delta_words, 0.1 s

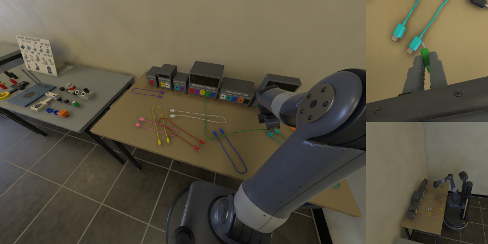R 439 504 347, 49 87 -8, -15 -1 -99, 11. Base. Camera 593, 0 79 61, 100 0 0

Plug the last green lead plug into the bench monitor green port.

R right 5 up 38 away 17 ccw 14 close 11 B500500500
